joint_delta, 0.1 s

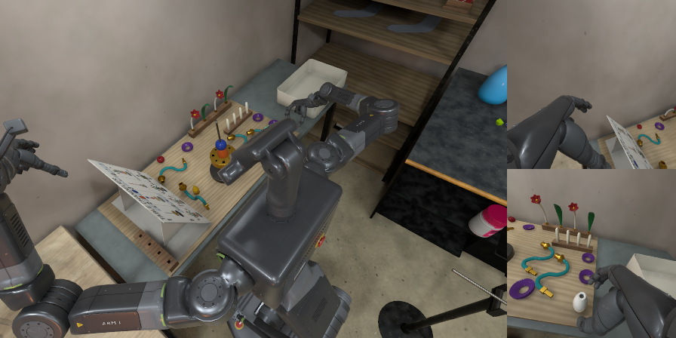R joints 103 106 -122 80 132 -44 -28, 315 -610 951, 9 42 -90, 98 -21 0, 61, tips 15 9 124, 24 85 126, 6 84 125, -10 40 66, -21 39 60. L joints 92 44 -31 90 74 -99 46, 502 245 1386, 16 -44 -88, -99 -3 -16, 96, tips 15 12 123, 23 -106 124, 6 -106 125, -10 -40 66, -22 -39 60. Torso joints 369. Base. Camera -155 250 1876, 39 -45 -80, -79 -61 -4

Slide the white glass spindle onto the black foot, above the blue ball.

R508488479484517510483501i500501499m500500500r500500500l500500499 L500501501500501500500500t500500500i500500500r500500500l500500500 B500500500
